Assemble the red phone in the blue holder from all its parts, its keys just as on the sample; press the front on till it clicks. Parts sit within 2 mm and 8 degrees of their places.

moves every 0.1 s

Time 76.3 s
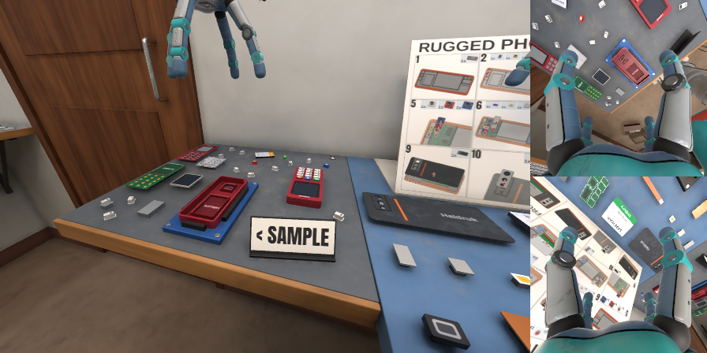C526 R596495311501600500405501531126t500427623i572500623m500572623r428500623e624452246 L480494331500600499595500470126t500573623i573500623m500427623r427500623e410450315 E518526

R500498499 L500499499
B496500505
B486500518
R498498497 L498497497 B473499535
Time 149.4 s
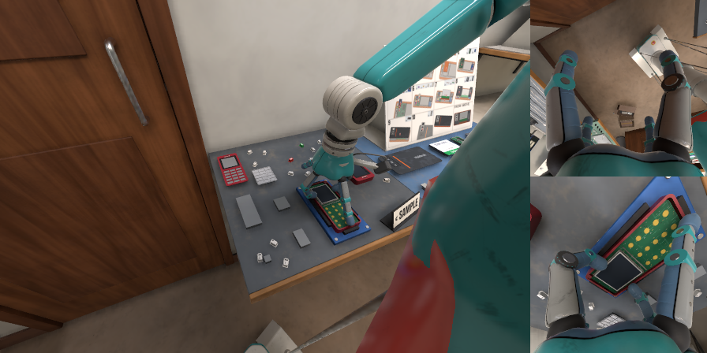C543 R533589328501600498407500464044t500472611i590500613m500529612r404500609e588491341 L396496262501600500571500571126t500573623i573500623m500427623r427500623e379460194 E455543

R491491505
R477490512e483498508
R462492520t500506500i506500495m500495500
R451496528500501500500m500494500
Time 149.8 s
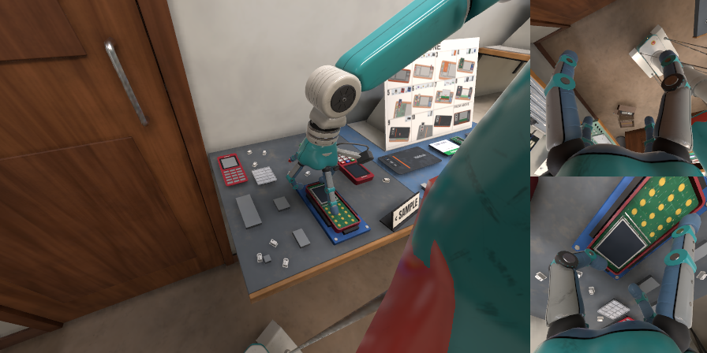C543 R523586333501600498407500464042t500473611i591500613m500528612r404500609e581491344 L396496262501600500571500571126t500573623i573500623m500427623r427500623e379460194 E455543

R446498530t500506500
R449498528501501500500t500500499m500498499
R457499523t500501499i499500500m500497498r502500502
R473501515t500501500i500500499m500497500r499500500
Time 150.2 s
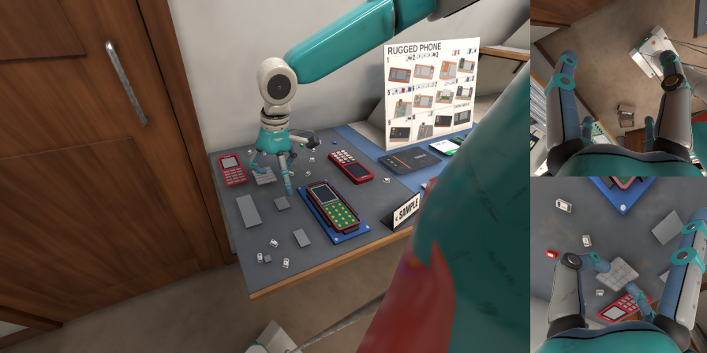C543 R502586346501600498406500466033t500477611i596500609m500523611r404500609e564497347 L396496262501600500571500571126t500573623i573500623m500427623r427500623e379460194 E455543

R487502507t500500499i499500500m500497499r501500501
R496501502i499500501
R499499500t500501500i501500499r499500499
Ri500500501m500499499r500500499
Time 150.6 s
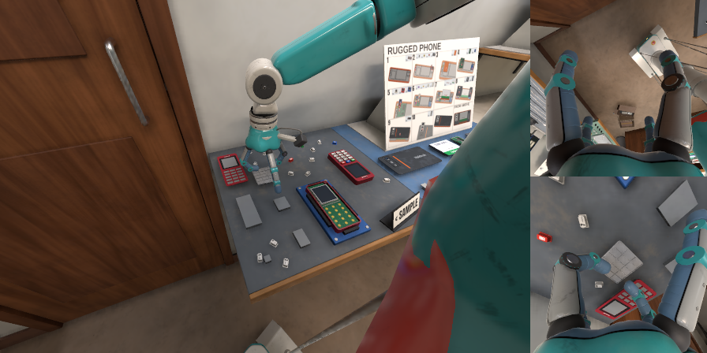C543 R498587348501600498406500466030t500478610i594500610m500520610r406500611e560498347 L396496262501600500571500571126t500573623i573500623m500427623r427500623e379460194 E455543

Ri498500502m500499500r501500500
R501500500i501500500r498500498
R501504499t500503500i501500499m500498501
R501509499t500501500i501500499m500499500
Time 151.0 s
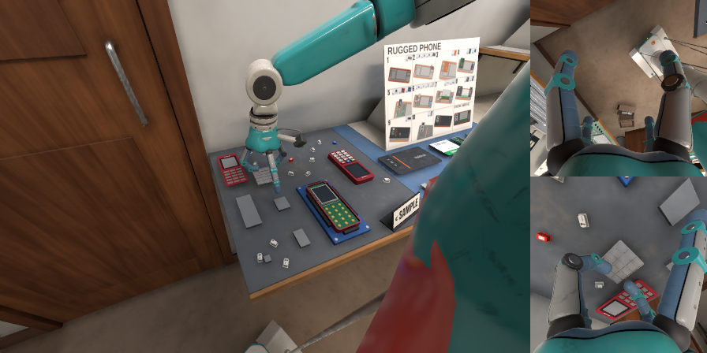C543 R498588348501600499406500466027t500479611i595500610m500519610r408500612e560499346 L396496262501600500571500571126t500573623i573500623m500427623r427500623e379460194 E455543

R501510499i499500501r497500498
R501509499i501500499r497500497
R501507500t500501500i499500501m500499500r498500498
R500504500t500501500i498500501r500500499
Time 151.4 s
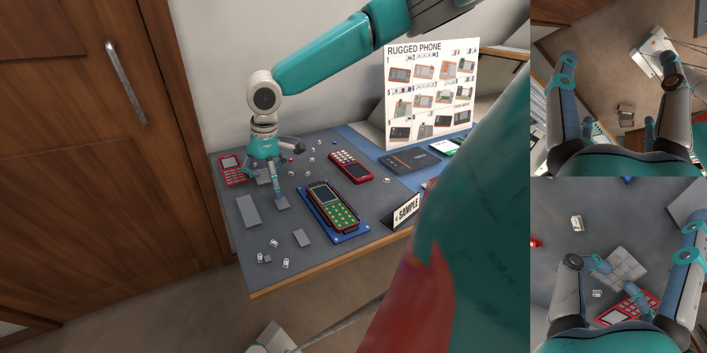C543 R498593348501600498406500466025t500480611i595500609m500519610r405500610e559502345 L396496262501600500571500571126t500573623i573500623m500427623r427500623e379460194 E455543

Rt500503500i501500499m500498501r498500498
Rt500501500i501500500m500499500r499500500
Rt500502501i502500498m500498501r498500499
Rt500504500m500495500
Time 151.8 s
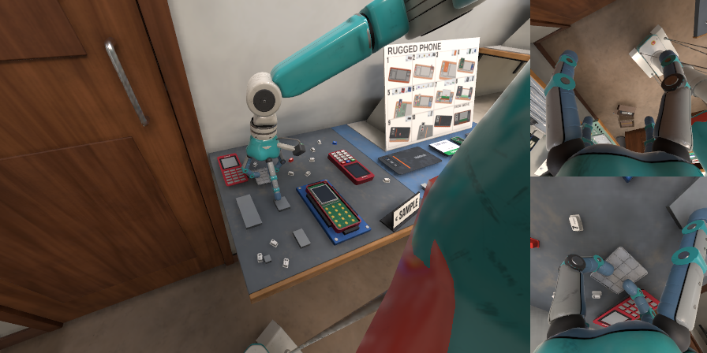C543 R498593348501600499406500466022t500482611i596500609m500517611r403500608e559502345 L396496262501600500571500571126t500573623i573500623m500427623r427500623e379460194 E455543

hold
Rt500505500i502500498m500495500
Rt500504500m500495500
Rt500500501m500497500
R501499499t500500499i503500498m500498498r501500501
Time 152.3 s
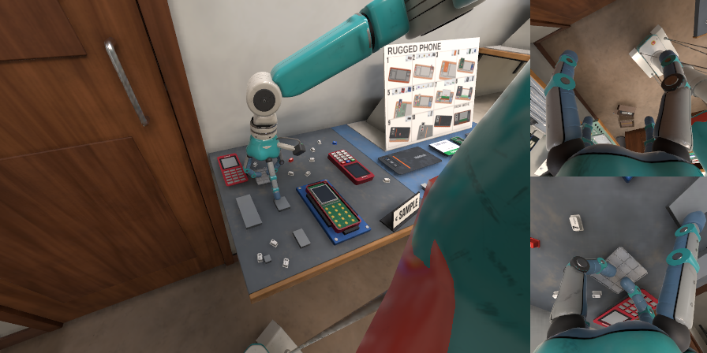C543 R498593348501600499406500466013t500487612i593500611m500513612r404500608e559502345 L396496262501600500571500571126t500573623i573500623m500427623r427500623e379460194 E455543

Ri502500499r502500501
Ri501500499r502500502
hold
Rm500499499r503500502
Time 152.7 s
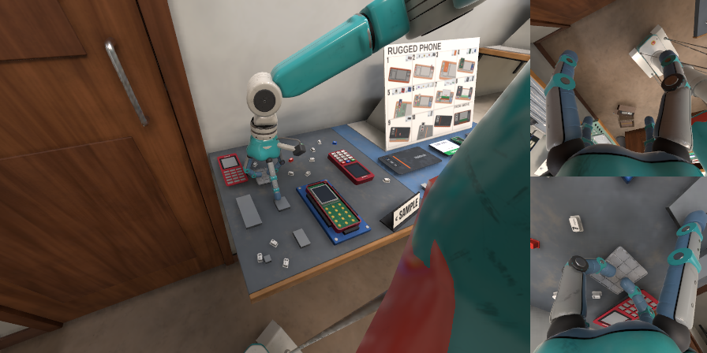C543 R498593348501600499406500466013t500486611i593500612m500513611r405500610e559502345 L396496262501600500571500571126t500573623i573500623m500427623r427500623e379460194 E455543

R500498500i501500499r502500501
R500495500
R500490499t500501499i501500499r501500501
R501483499
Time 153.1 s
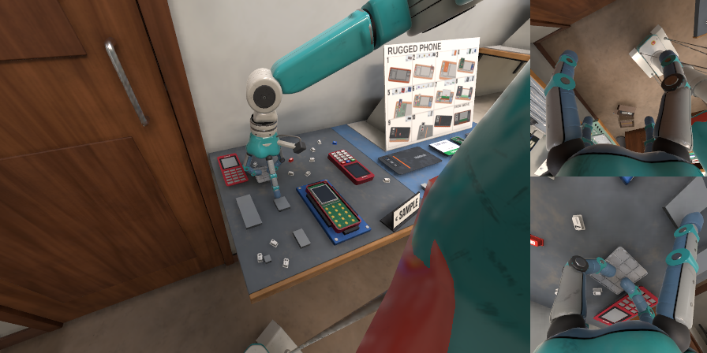C543 R498590348501600499406500466014t500486611i592500613m500513611r408500612e559501346 L396496262501600500571500571126t500573623i573500623m500427623r427500623e379460194 E455543

R503480498r501500501
R509486492501500499500
R517493486
R529498476
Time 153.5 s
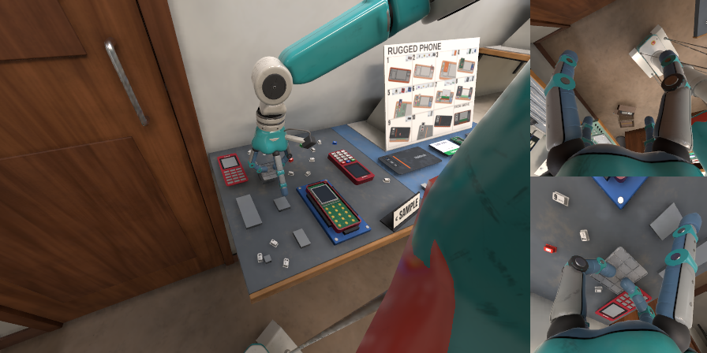C543 R504581341501600500406501465014t500486611i591500613m500513611r409500612e564493345 L397492259501600500570500571126t500573623i573500623m500427623r427500623e380456191 E455543

R538499468501499500500e528493497
R543499464502499499500e530491496
R545498462502500499500
R546499462502500499500
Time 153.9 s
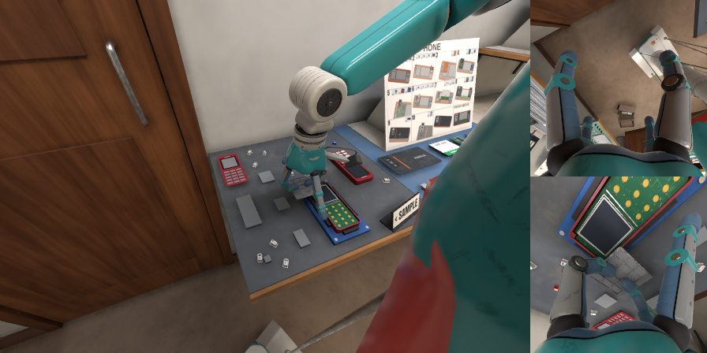C543 R522586327503600503406503465014t500486611i591500613m500513611r409500612e577494345 L396496262501600500571500571126t500573623i573500623m500427623r427500623e379460194 E455543

R545499463502499499500
R538499468
R530499474
R519501484501500499500
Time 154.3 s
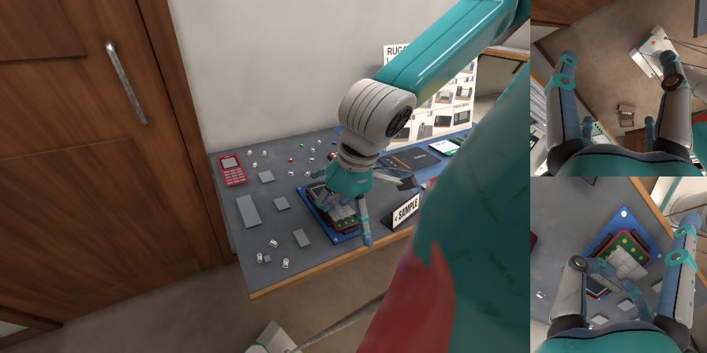C543 R537586315503600504407504465014t500486611i591500613m500513611r409500612e589493340 L396496262501600500571500571126t500573623i573500623m500427623r427500623e379460194 E455543

R509502493
R504502497
hold
hold
hold
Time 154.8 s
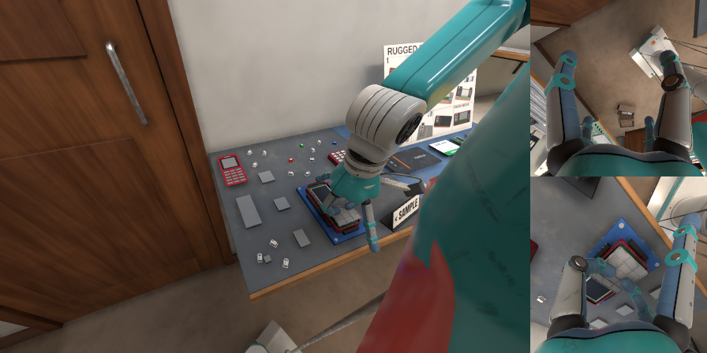C543 R539587313504600505407505465014t500486611i591500613m500513611r409500612e590494339 L396496262501600500571500571126t500573623i573500623m500427623r427500623e379460194 E455543

R500501500
R500504500
R500505500
R501504500
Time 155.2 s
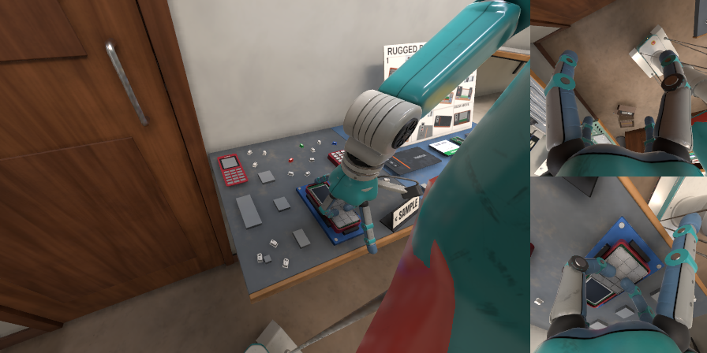C543 R539589314504600505407505465014t500486611i591500613m500513611r409500612e589495339 L396496262501600500571500571126t500573623i573500623m500427623r427500623e379460194 E455543

R500502498
R500500498500500501500
R500500499499500503500
R501501500499500504500i502500498m500499500
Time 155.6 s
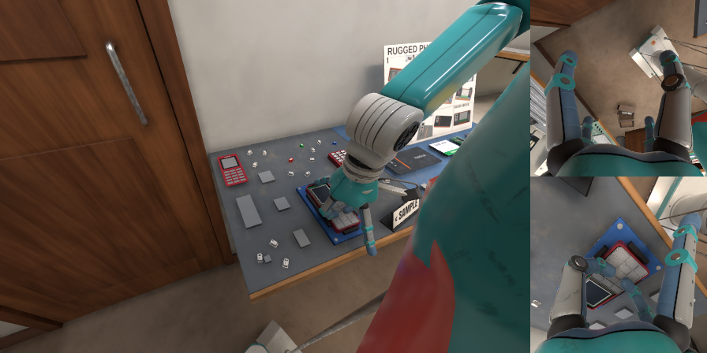C543 R539590313501600504407502464014t500486611i591500613m500513611r409500612e590496339 L396496262501600500571500571126t500573623i573500623m500427623r427500623e379460194 E455543

R501500500499499503500i501500499
Rt500499500i501500500m500501500
Rt500498500i501500499m500502500
hold
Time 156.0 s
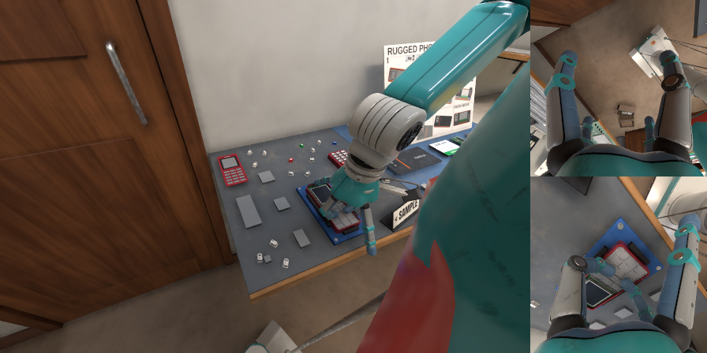C543 R539590313499600503407501464015t500485611i590500614m500513611r409500612e591495339 L396496262501600500571500571126t500573623i573500623m500427623r427500623e379460194 E455543

Rt500499500i503500497m500502500r498500498
Ri504500496r497500497
Ri505500496r496500497
R496495498500499500500
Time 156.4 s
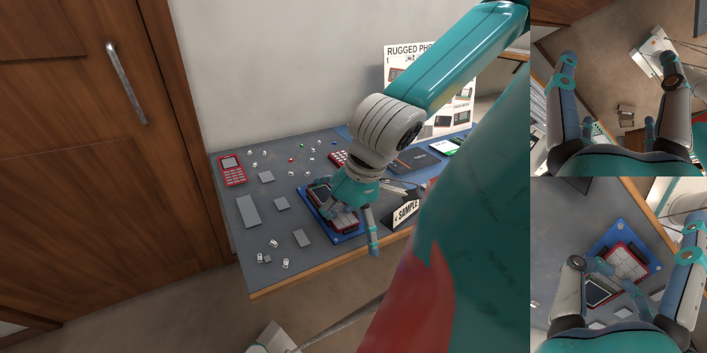C543 R539590313499600503407501464018t500484611i595500610m500515611r405500610e591495339 L396496262501600500571500571126t500573623i573500623m500427623r427500623e379460194 E455543

R490491496500496500500r498500498
R476491491500488500500
R461494486499481499500t500499500m500502500
R449497482499476499500e447524511
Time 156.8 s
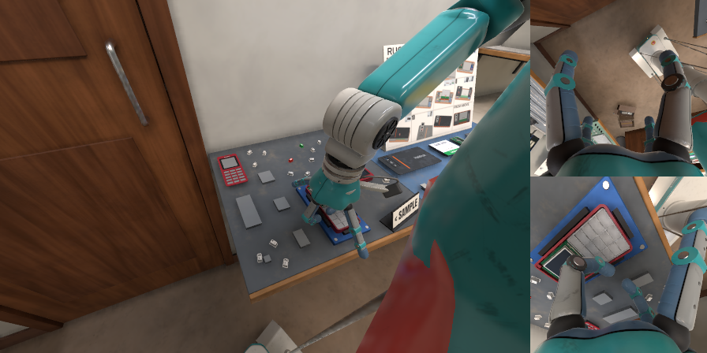C543 R525587309500600502417501445019t500484611i596500609m500516611r405500609e582499341 L396496262501600500571500571126t500573623i573500623m500427623r427500623e379460194 E455543

R443498479499473499500
R446498480499474499500r500500501
R455498483499478499500
R472501489500486500500r499500500
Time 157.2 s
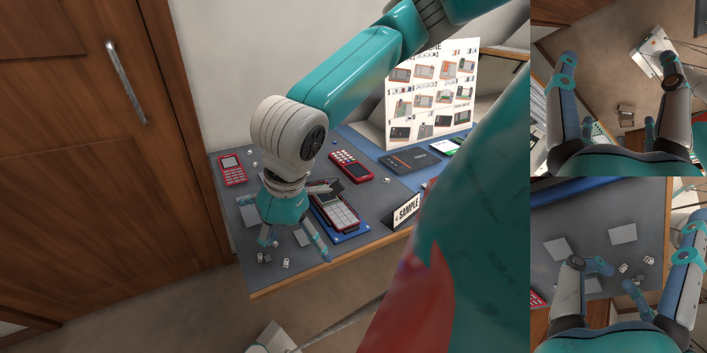C543 R504582299500600501442501418020t500483611i596500609m500517611r404500608e558503341 L397492259501600500570500571126t500573623i573500623m500427623r427500623e381456191 E455543

R486502494500493500500
R495501498
hold
hold
R501499499
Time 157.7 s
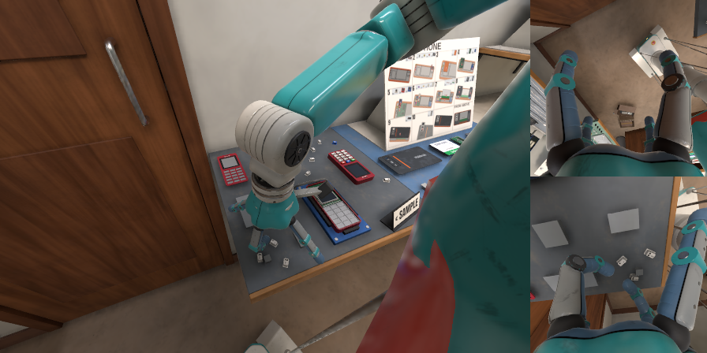C543 R501588300501600501445501417021t500483611i596500609m500517611r404500609e553508343 L396496262501600500571500571126t500573623i573500623m500427623r427500623e379460194 E455543

R501500499t500504500m500496500
R503504498t500501500m500499499r501500500
R505509497m500499499
R504510498t500499500m500499500r499500499
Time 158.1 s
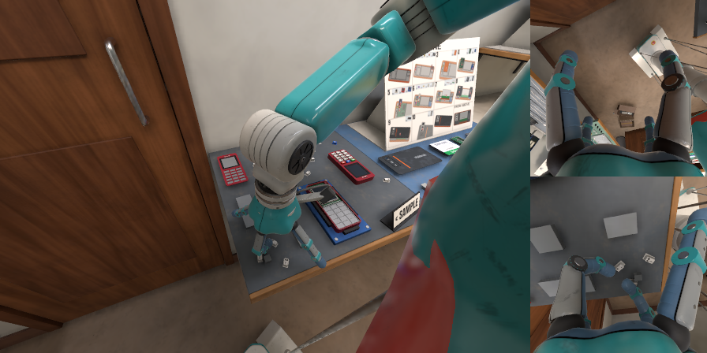C543 R502591299501600501444501417017t500485611i596500609m500515610r407500611e553510342 L396496262501600500571500571126t500573623i573500623m500427623r427500623e379460194 E455543

R502509499t500501500m500499500r498500498
R501507498t500501500i499500501r498500498
R501504499
Ri500500499r497500497
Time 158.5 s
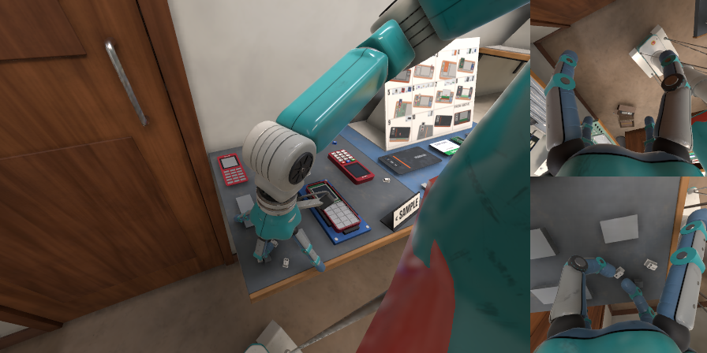C543 R503594299501600500444501417016t500485611i595500609m500515611r408500612e553512341 L396496262501600500571500571126t500573623i573500623m500427623r427500623e379460194 E455543

Ri500500499r497500497
R500499499t500503500i501500499m500497500r496500496
Rt500504500m500496500
Rt500504500
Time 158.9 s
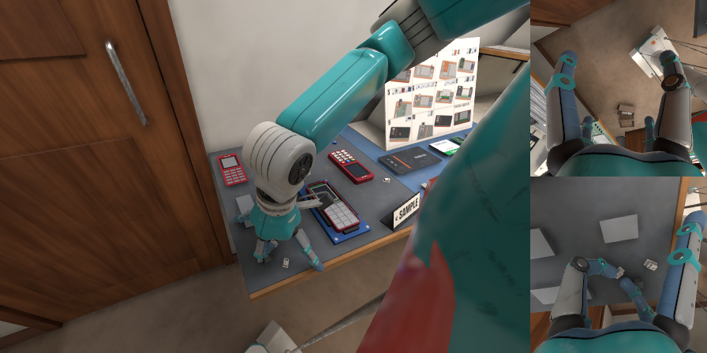C543 R502594299501600501444501417011t500488611i594500611m500512611r408500612e553512341 L396496262501600500571500571126t500573623i573500623m500427623r427500623e379460194 E455543

R501499500t500504500m500496500
Rt500504500m500496500
Rt500504500m500496500
Rt500504500m500495500
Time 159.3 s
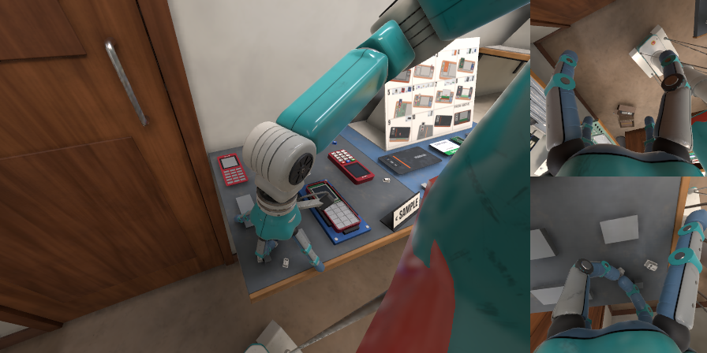C543 R503594299501600501444501417003t500493611i595500610m500508611r408500612e553512341 L396496262501600500571500571126t500573623i573500623m500427623r427500623e379460194 E455543

Rt500505500m500495500
Rt500500499i501500499m500499499
Rr497500497
hold
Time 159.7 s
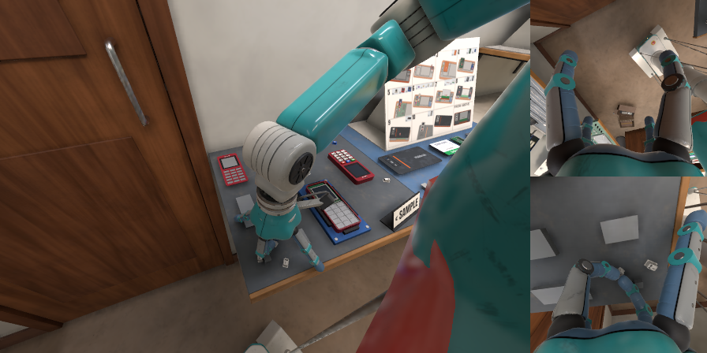C543 R503594299501600501444501417002t500492611i594500611m500508611r408500612e553512341 L396496262501600500571500571126t500573623i573500623m500427623r427500623e379460194 E455543

Ri501500499
Rt500501500i501500499r497500497
R500498499
R500495499
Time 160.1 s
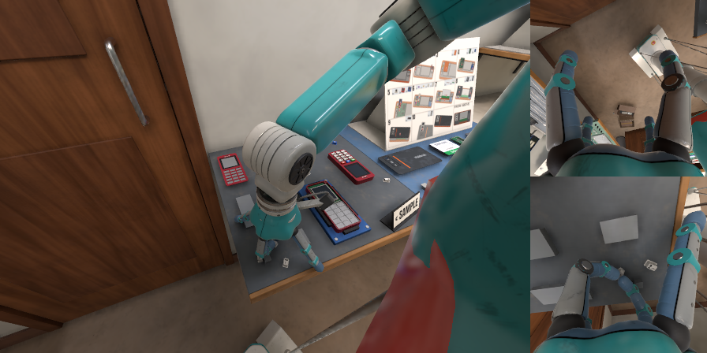C543 R503594299501600501444501417003t500492611i593500611m500508611r409500613e553512341 L396496262501600500571500571126t500573623i573500623m500427623r427500623e379460194 E455543

R500490500
R502482501500499500500
R505476501500497500500
R515479503498488500500
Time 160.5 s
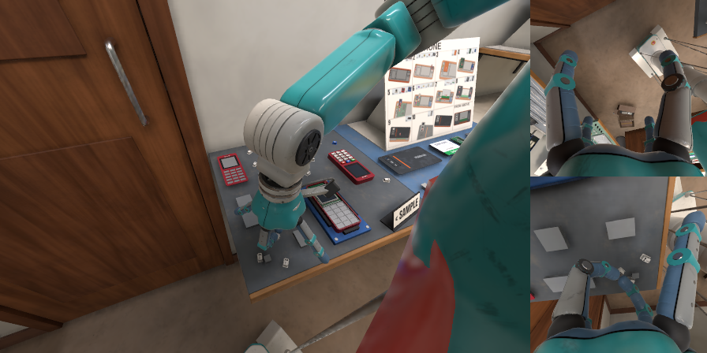C543 R504586300500600500448500414002t500493611i593500612m500508611r409500613e554508343 L396496262501600500571500571126t500573623i573500623m500427623r427500623e379460194 E455543

R528487506496477500500
R545494510494465500500
R556497512493456499500
R556498512493456498500
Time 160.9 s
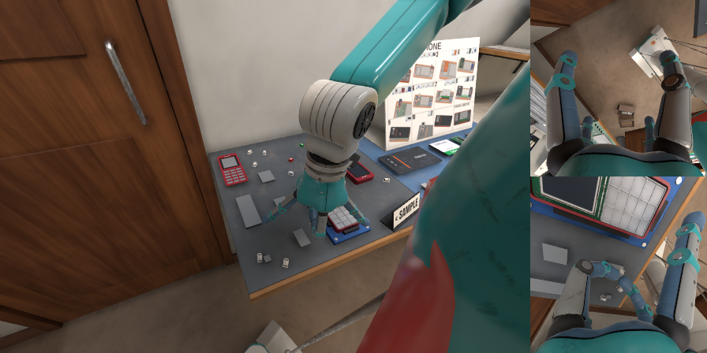C543 R525584304504600492502492400002t500493611i593500612m500508611r409500613e568494347 L396496262501600500571500571126t500573623i573500623m500427623r427500623e379460194 E455543

R548499510494461498500
R531501507497474498500t500501499
R516502503498486498500
R506501501499494499500
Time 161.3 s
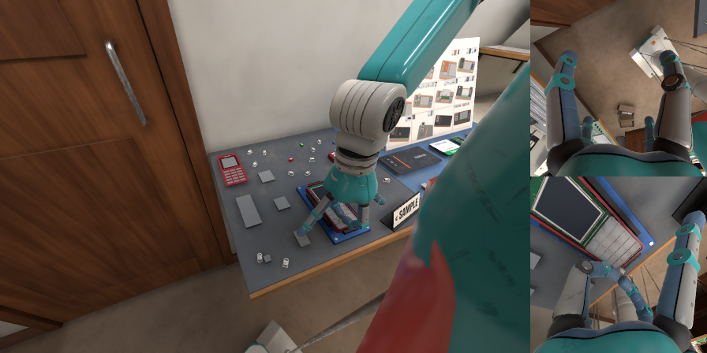C543 R536584306510599489535486407002t500493611i593500612m500508611r409500613e575486347 L396496262501600500571500571126t500573623i573500623m500427623r427500623e379460194 E455543

R502500500
hold
hold
R500502500
R500506500
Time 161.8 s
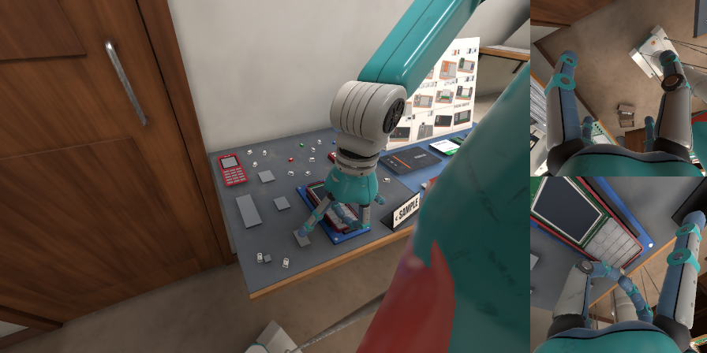C543 R537585307510599489535486407002t500493611i593500612m500509611r409500613e575487347 L396496262501600500571500571126t500573623i573500623m500427623r427500623e379460194 E455543

R501506499
R502505499
R501504499
hold
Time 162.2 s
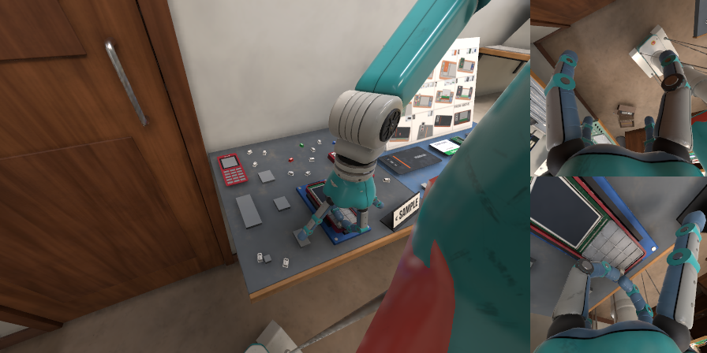C543 R537588306510599489535486407002t500493611i593500612m500509611r409500613e575489347 L396496262501600500571500571126t500573623i573500623m500427623r427500623e379460194 E455543

R499500499
R497499500
R497499501
R498499502i501500499r497500498
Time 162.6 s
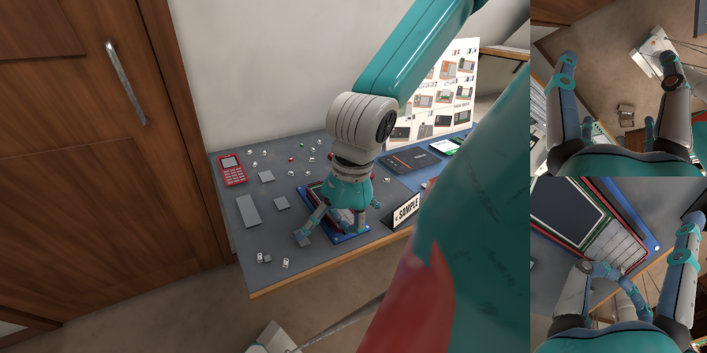C543 R536588307510599489535486407002t500493611i593500612m500509611r409500613e574489347 L396496262501600500571500571126t500573623i573500623m500427623r427500623e379460194 E455543

R499499502r499500499
Rt500499500i501500500m500501500r500500501
Rt500497500i501500499m500502500
Rm500503500
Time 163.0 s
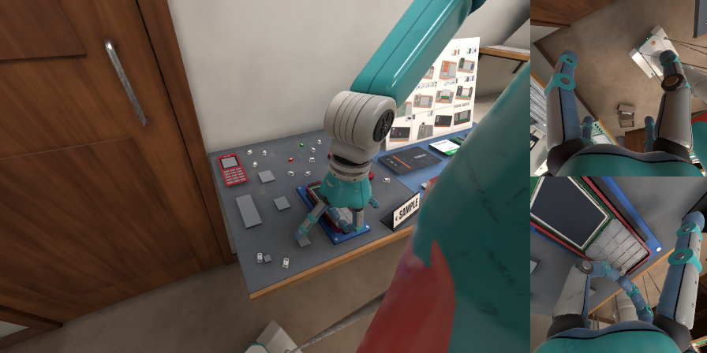C543 R536588307510599489535486407004t500492611i592500612m500509611r408500612e574489347 L396496262501600500571500571126t500573623i573500623m500427623r427500623e379460194 E455543

Rt500497500i502500498m500502500r499500499
Ri503500498r496500497
hold
Ri502500498
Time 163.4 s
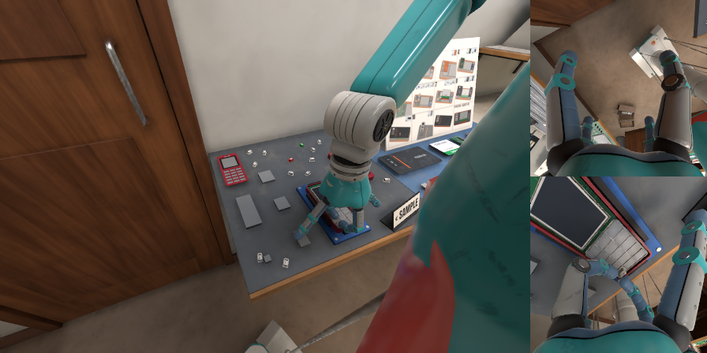C543 R536588307510599489535486407009t500489611i595500610m500511611r407500612e574489347 L396496262501600500571500571126t500573623i573500623m500427623r427500623e379460194 E455543

Ri501500499r497500497
Ri501500499
R500498500r498500498
R499494502501501500500
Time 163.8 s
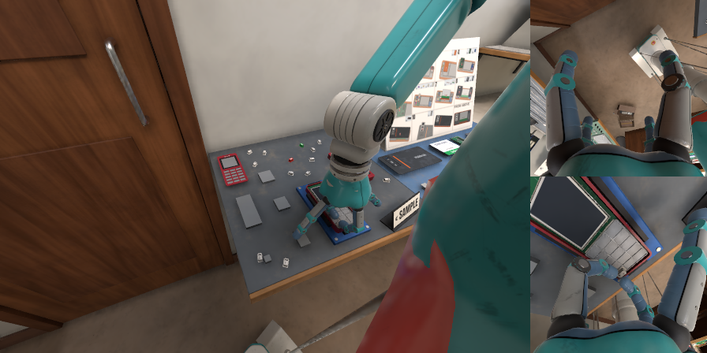C543 R536588307510599489535486407009t500489611i596500609m500511611r405500610e574489347 L396496262501600500571500571126t500573623i573500623m500427623r427500623e379460194 E455543

R497491507501503501500
R491491519501506502500
R485492532502510503500t500496500m500504500e500485502
R479495544503514504500t500494500m500506500e498484503
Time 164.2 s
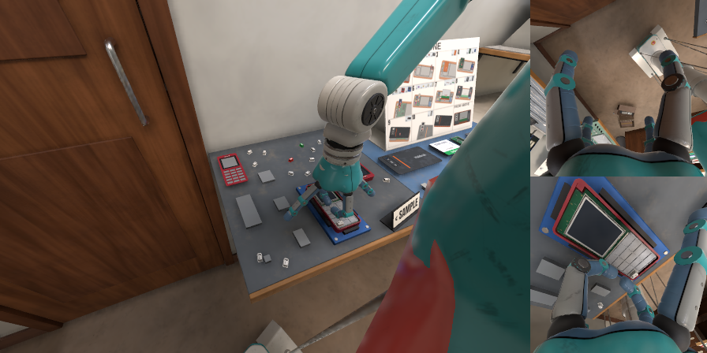C543 R532585316507599491526489404010t500488611i596500609m500512611r404500609e574484348 L396496262501600500571500571126t500573623i573500623m500427623r427500623e379460194 E455543

R476498552504517504500
R475499555505518504500
R475499553505517504500
R478500546505515504500
